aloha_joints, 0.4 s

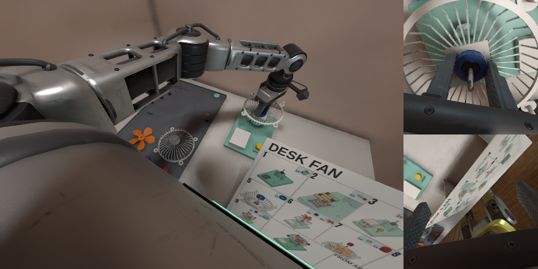R joints 157 56 -121 107 -49 107 -97, 324 -270 456, 0 0 -100, -58 -82 0, 110. L joints 81 5 -94 52 86 -81 -65, 549 29 103, 0 -1 -100, -92 39 0, 38. Torso joints 432. Base. Head 32 57. Camera 98 37 512, 46 29 -84, 53 -85 0
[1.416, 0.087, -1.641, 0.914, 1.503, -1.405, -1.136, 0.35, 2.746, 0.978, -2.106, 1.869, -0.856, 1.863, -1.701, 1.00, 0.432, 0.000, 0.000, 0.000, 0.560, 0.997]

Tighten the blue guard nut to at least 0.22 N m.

[1.417, 0.084, -1.641, 0.912, 1.502, -1.412, -1.144, 0.00, 2.746, 0.978, -2.106, 1.867, -0.855, 1.864, -1.701, 1.00, 0.432, 0.000, 0.000, 0.000, 0.560, 0.997]
